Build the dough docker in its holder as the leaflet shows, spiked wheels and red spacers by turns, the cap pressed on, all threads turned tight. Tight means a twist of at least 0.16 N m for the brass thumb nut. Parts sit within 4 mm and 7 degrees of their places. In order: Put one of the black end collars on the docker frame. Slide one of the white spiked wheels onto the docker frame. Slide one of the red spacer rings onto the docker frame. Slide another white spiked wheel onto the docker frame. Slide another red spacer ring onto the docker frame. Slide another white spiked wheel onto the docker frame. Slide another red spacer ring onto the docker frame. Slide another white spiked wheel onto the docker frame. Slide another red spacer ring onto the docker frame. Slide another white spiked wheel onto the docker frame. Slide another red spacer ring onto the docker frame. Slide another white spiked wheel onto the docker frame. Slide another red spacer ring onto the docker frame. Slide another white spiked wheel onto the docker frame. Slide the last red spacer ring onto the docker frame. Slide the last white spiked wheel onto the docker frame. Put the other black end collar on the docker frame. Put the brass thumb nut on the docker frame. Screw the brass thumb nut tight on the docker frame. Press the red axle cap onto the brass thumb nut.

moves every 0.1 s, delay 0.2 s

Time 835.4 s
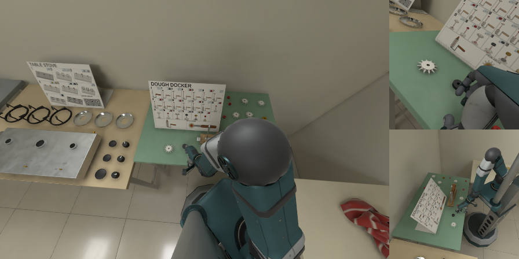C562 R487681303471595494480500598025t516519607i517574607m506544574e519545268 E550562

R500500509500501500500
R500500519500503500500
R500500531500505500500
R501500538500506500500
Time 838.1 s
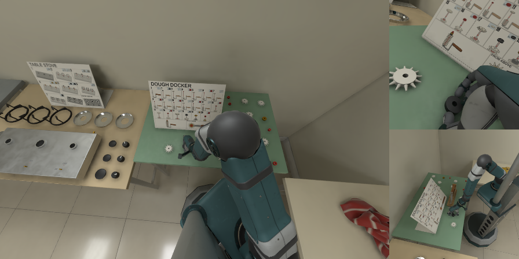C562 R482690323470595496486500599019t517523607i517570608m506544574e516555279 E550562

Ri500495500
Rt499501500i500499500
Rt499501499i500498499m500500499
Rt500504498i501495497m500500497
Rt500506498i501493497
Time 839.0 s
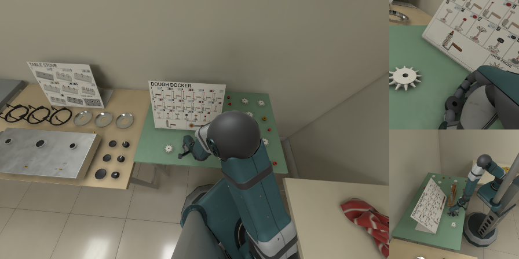C562 R482690323470595496486500599015t518525606i517566608m506544571e516555279 E550562

Ri501495498m500500497
R500499500m500500497
R501489500
R503477500
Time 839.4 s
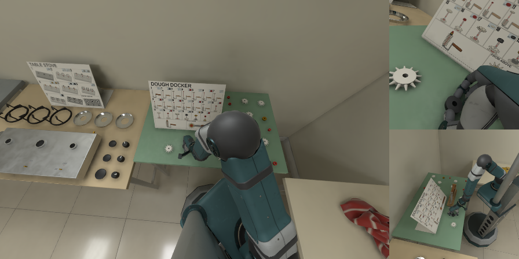C562 R482690323470595496486500599014t518526607i518566608m506544567e516555279 E550562

R510462500500502500500
R518452501500504500500
R523446502500505500500t499502499
R525444502500506500500t499503499i501494498m500501499
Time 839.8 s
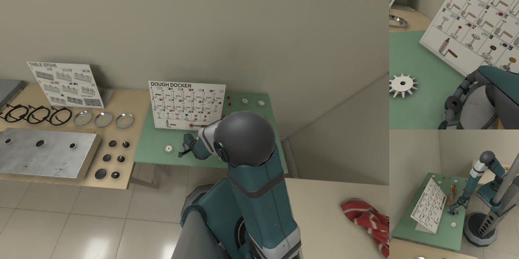C562 R485679323470595497488500599014t518526607i518566608m506544565e524544270 E550562

R526444502500506500500m500501498
R528443502499506500500t500504498i501493497
R532446502499507499500t500505498i501492497
R538451503499509500500t500506497
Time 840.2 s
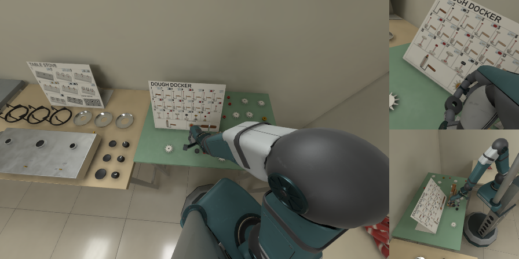C562 R495656324469595500496499600015t518526607i518566608m506545564e537531251 E550562

R546464504500511500500
R551476505500513500500
R545489504500511499500
R534497503499508499500
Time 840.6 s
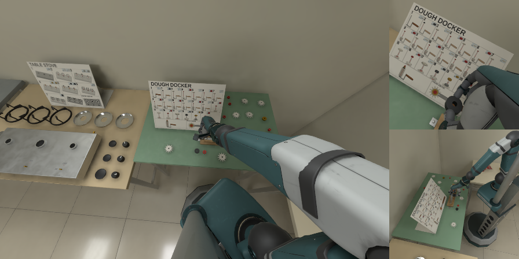C562 R511638326469595504510500599015t518526607i517566608m506545563e546526234 E550562

R519501502
R508501502500502500500t499504498m500500499
Rt499502499i501495498
Rt499501499m500500501
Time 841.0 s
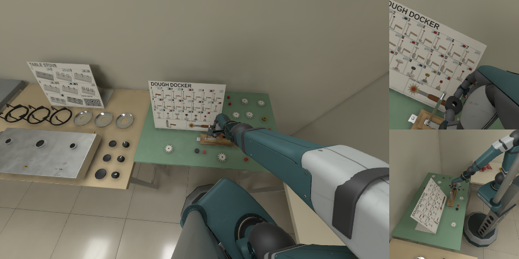C562 R522636326470595506520500598015t518526607i517566608m506545563e547526232 E550562

hold
R501500500
R501500500m500500501
R502500500
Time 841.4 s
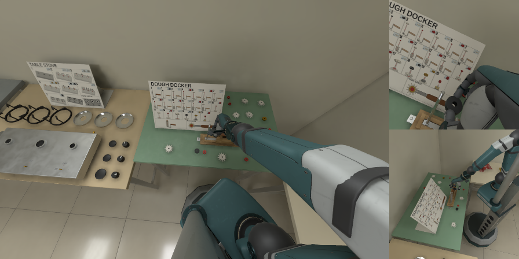C562 R522637327470595506520500598015t517526607i517566608m506545564e547526232 E550562

hold
hold
hold
R494500508500499500500
R488501517500498500500
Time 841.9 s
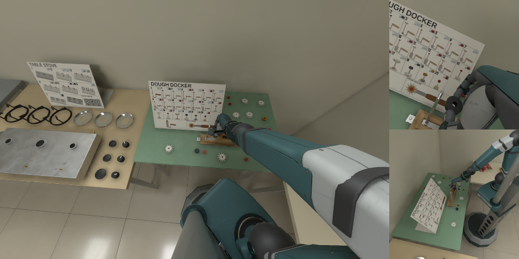C562 R523637327470595506520500598015t517526607i517566608m506545565e547526232 E550562

R486502521500497500500
R488504518
R492506510500499500500
R497509503
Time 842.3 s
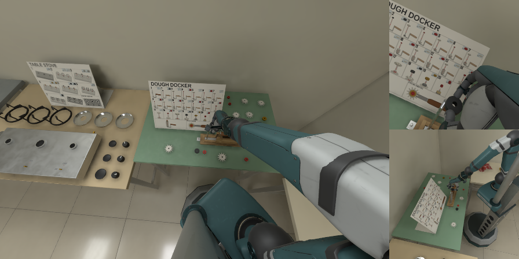C562 R519637332470595505518500598015t517526607i517566608m506545565e546527238 E550562

R499509500
R500507500
R500504500
hold
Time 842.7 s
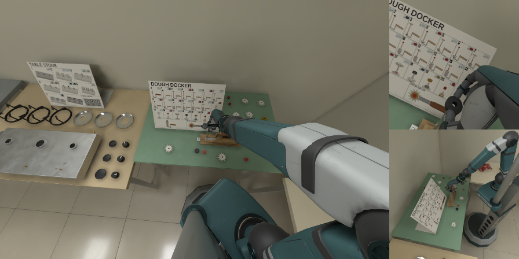C562 R517640335470595505517500599015t517526607i517566608m506545565e544528243 E550562

hold
hold
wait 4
R499508500
R499516500
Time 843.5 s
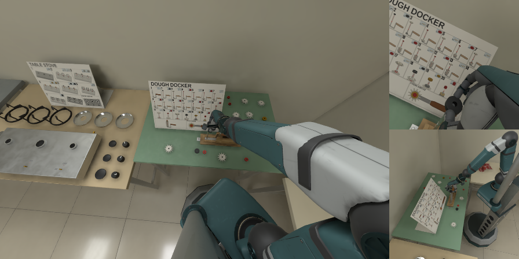C562 R517641335470595505517500599015t517526607i517566608m506545565e544528244 E550562

R500518500
R500513500
R500506499
hold
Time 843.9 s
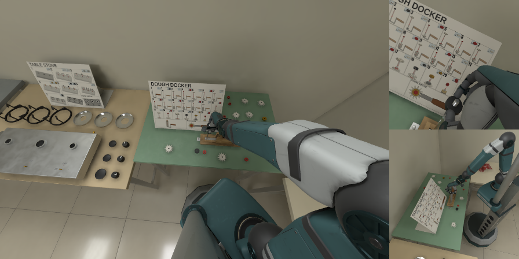C562 R517647335470595505517500599015t517526607i517566608m506545565e543530249 E550562

hold
hold
R501510500
R501521500
R500534500
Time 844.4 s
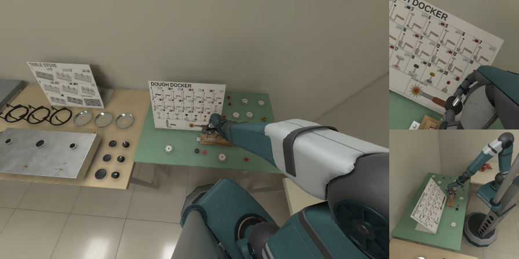C562 R517648335470595505517500599015t517526607i517566608m506545565e543530250 E550562

R500542500t501502499
R500548499
R500548500
R500544500
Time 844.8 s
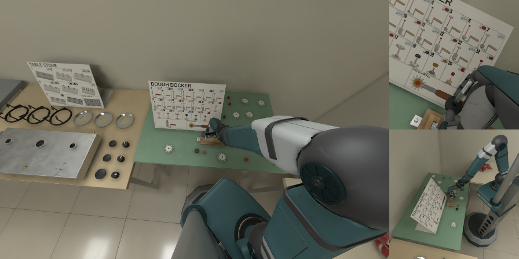C562 R517660335470595505517500599015t517526607i517566608m506545565e541535260 E550562

R501537500
R501526499
R501517499t499501499i500496498
R500508499t500501500i500499500
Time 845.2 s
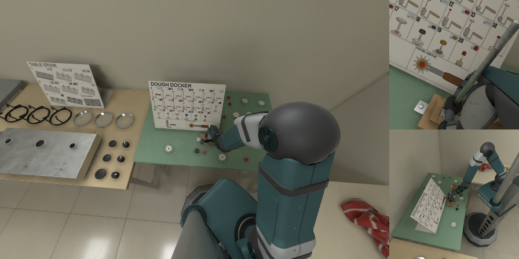C562 R517680335470595505517500599015t519526607i517566608m506545565e537547278 E550562

Rt500499500i500501500
R500500500t500496500i500503500
Rt500494501i500505500
Rt498495499i499506499m500499504
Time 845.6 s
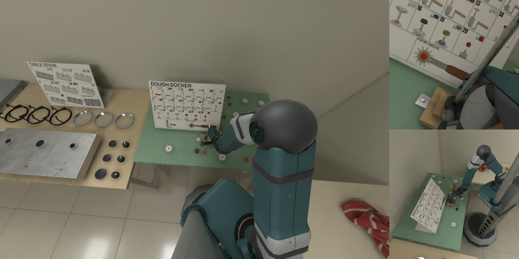C562 R517683335470595505517500599016t519525607i517567608m506545565e536549280 E550562

Rt498499499i499503499m500500506
Rm500500506
Rm500499505
Rt500501500m500499504
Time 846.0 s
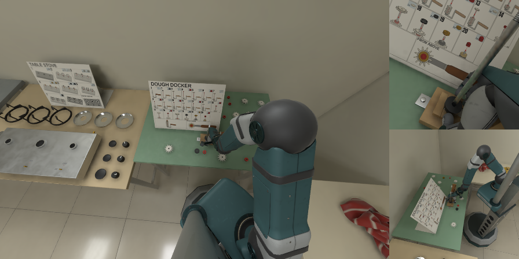C562 R517683335470595505517500599024t517520606i517573608m506544568e536549280 E550562

hold
hold
R501489500
R501477500
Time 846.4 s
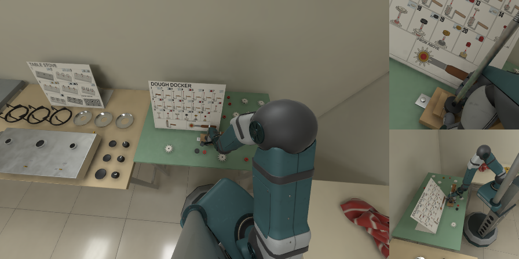C562 R517683335470595505517500599022t517521606i517573607m506543574e536549280 E550562

R502466499
R505460498500501500500
R514457498500503500500
R526459496500506500500
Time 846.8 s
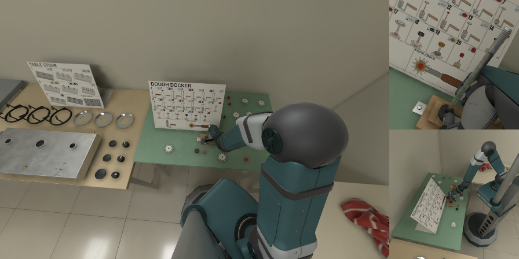C562 R518671334470595505517500598022t517521606i517573607m506543574e539540270 E550562

R540466495500510500500
R551475495499513500500t499495501i499506501
R558482497499515500500t499491505i499510506
R561487497500515499500
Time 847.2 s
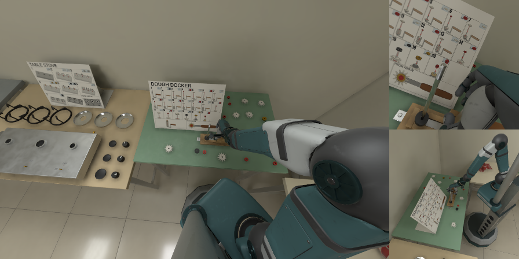C562 R532656333471595509530500595024t516520607i516574608m506543574e546532255 E550562

R563493498500515499500
R565500498500516499500t500498502
R565509498500516500500
R563518497500515499500
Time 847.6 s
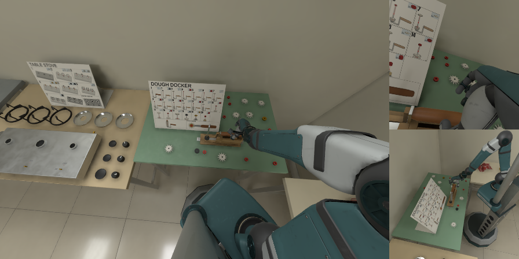C562 R556653332473595515550500587036t516512611i516583613m506543574e553530250 E550562

R558528497500514499500
R552537498500512499500
R540547498500509499500
R528550498500506499500
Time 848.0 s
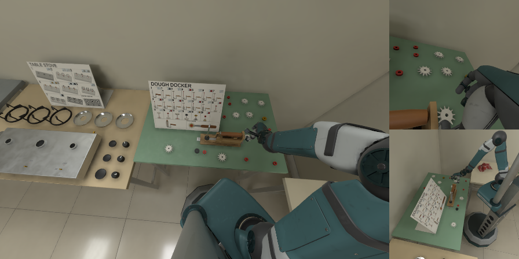C562 R576661332476595520564500576036t516512612i516583613m506543574e559533256 E550562

R516543498
R508531498
R503516498500501500500
hold
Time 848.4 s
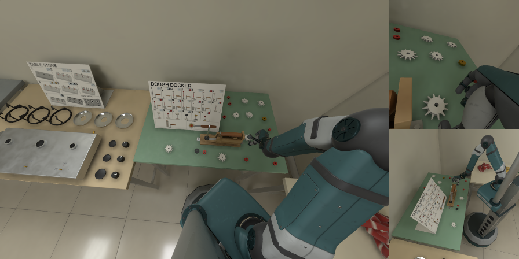C562 R586679331478595521570500572036t516512612i516583613m506543574e569544272 E550562

hold
R501500500
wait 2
R496504507500497499500
R493507515499495498500
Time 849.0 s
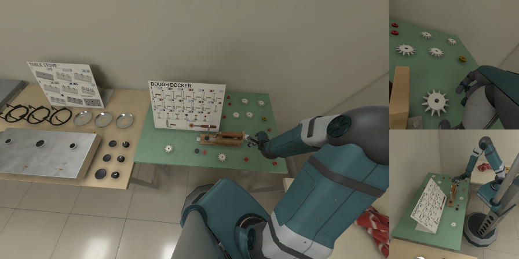C562 R586681331478595521570500571036t516512612i516583613m506543574e571547275 E550562

R491511518499494498500
R492512515499495499500
R495513509
R498512504
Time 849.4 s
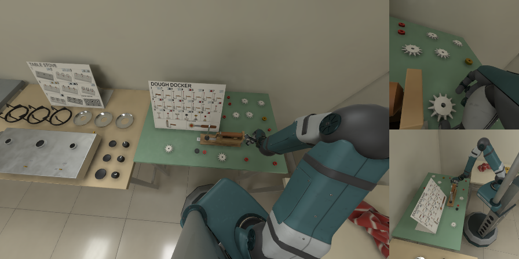C562 R584685336479596518565500576036t516512612i516583613m506543574e570551280 E550562

R499508501
hold
hold
Rt500505495i500495494
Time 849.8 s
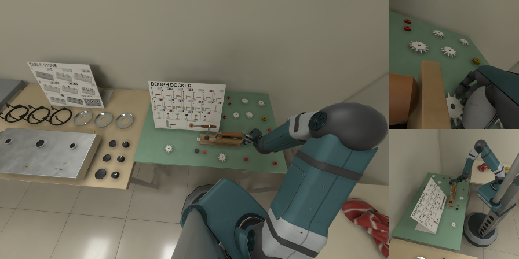C562 R583688338479596518564500577036t516512612i516583613m506543574e570554282 E550562

hold
Ri501495496
Rt501504498i501496499
Rt501505499i501495500
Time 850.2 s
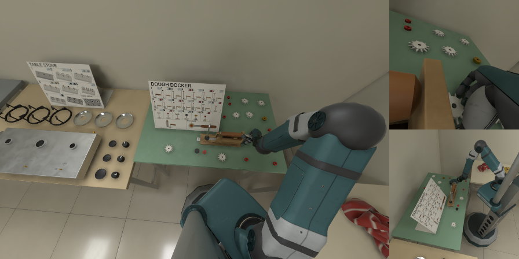C562 R583689338479596518564500577029t516517607i516577608m506543574e570554283 E550562

Ri501495500
Rt500503500i500495500
Rt500502500i500495500
Rt500501500i500495500
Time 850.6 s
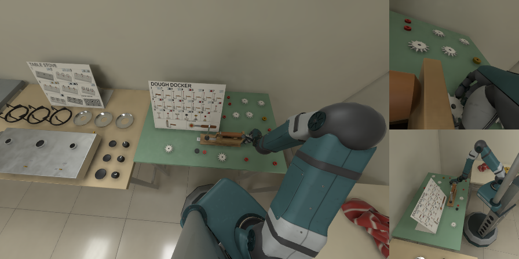C562 R583689338479596518564500577022t517521606i517572608m506543574e570554283 E550562

Rt500497500i501495500
Ri501495500
Ri501495500
Rt500502500i499500500
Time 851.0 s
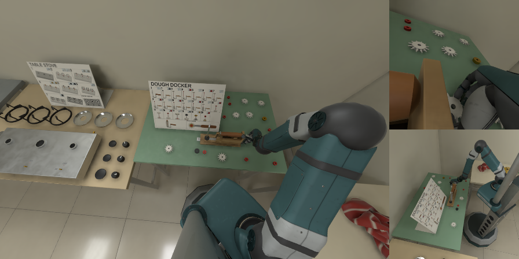C562 R583689338479596518564500577020t516520607i518566607m506543574e570554283 E550562

Rt500505499i500499499m500500499
Rt500506499m500500497
Ri501496499
Rt500504498i501494498m500500497
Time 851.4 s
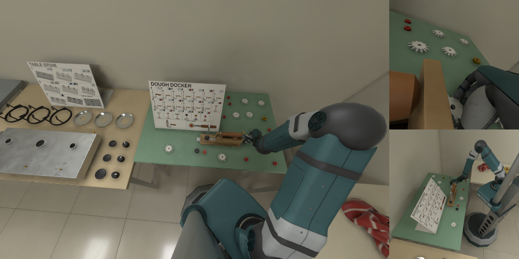C562 R583688338479596518564500577019t517521607i517567608m506543573e570554283 E550562

Rt500504498i501492497m500500497
Rm500500497
R500499500
R500490500t499506497i501491497m500500497
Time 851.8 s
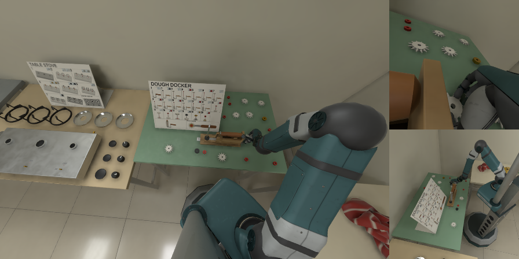C562 R583688338479596518564500577018t517522607i518567608m506544569e570554283 E550562

R500478500
R498466500500499500500m500500497
R495459499
R491457498500498500500m500501498
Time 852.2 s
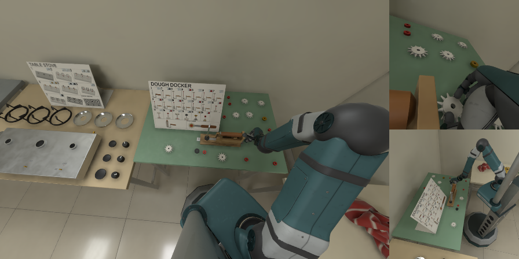C562 R583683338479596518564500577018t517523607i517568609m506544566e569551279 E550562

R487457497500497500500
R482459496500496500500
R477461494500495500500
R467461492500493500500
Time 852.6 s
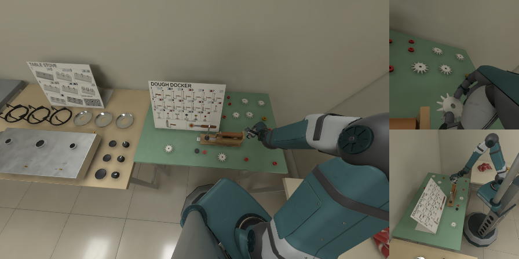C562 R579665337478596517562500579018t517523607i517568609m506545564e563539266 E550562

R457462490499490500500
R449467489499488500500
R445473488499487501500
R441477487500486501500
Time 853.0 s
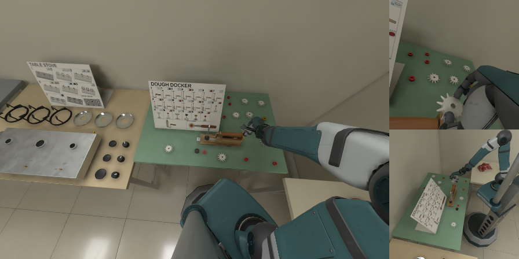C562 R562648333477596514550499586018t517523607i517568609m506545564e553529246 E550562

R439480487500485501500
R439482486500484501500
R443484487500485501500
R453487490500488501500
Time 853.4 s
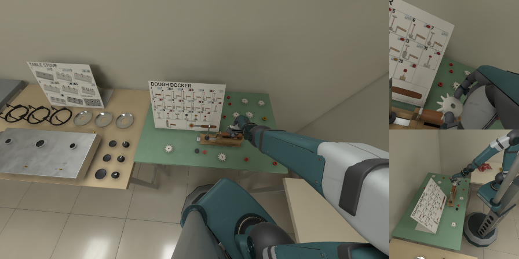C562 R540639327474596509532499595018t517523607i517568609m506545564e549526233 E550562

R466491493499491501500
R480495497
hold
hold
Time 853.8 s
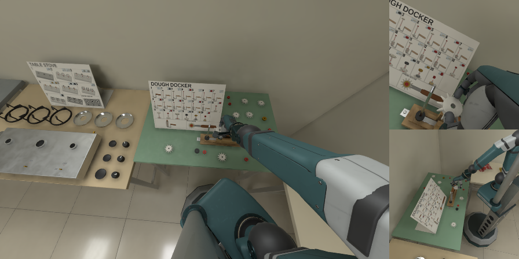C562 R526635324473596505519500598018t517523607i517568609m506545564e548526228 E550562

R498500499
R498500501
R492500510500498500500
R485501519500497500500
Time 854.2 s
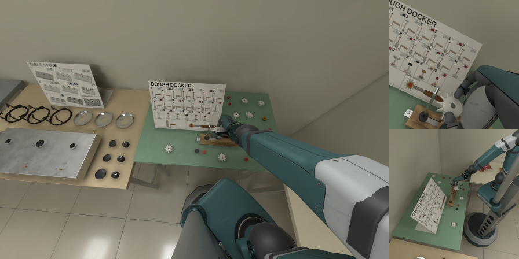C562 R525635324473596505519500598018t517523607i517568609m506545564e548526228 E550562

R480502525500496500500t498505497i502490495m500501499
R481503525500496500500t498502498i502492496
R487506517
R494509508501499501500
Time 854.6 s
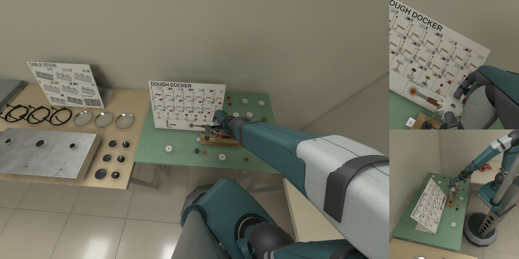C562 R518636333473596503514501599019t516523607i517568609m506545563e546527238 E550562

R498509502t499501499i500494498
R499508500m500499501
Rm500499502
R500502499
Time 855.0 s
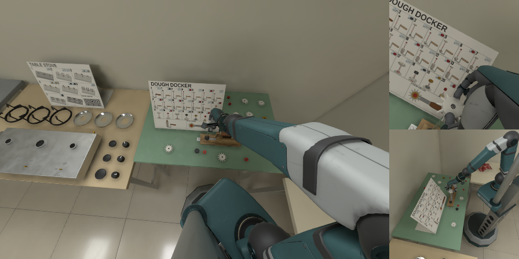C562 R517639335473596504513500599019t515522607i517567608m506545563e544528243 E550562

hold
hold
R500508500
R501516500500500500500
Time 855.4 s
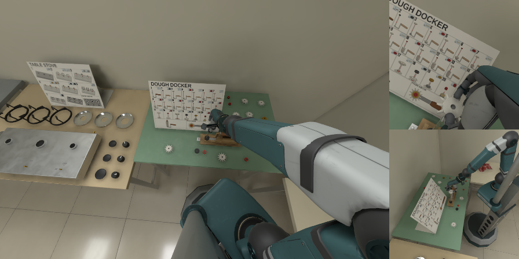C562 R516640335472596504513500599019t515522607i517567608m506545565e544528243 E550562

R501518500
R500513500
R500506500
hold
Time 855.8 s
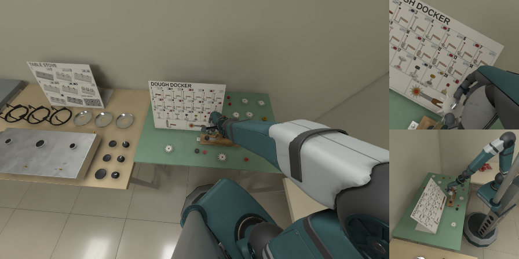C562 R517646335473596504513500599019t515522607i517567608m506545565e543529248 E550562

hold
hold
R500513500
R500528500
R500544500t500502498i501494497
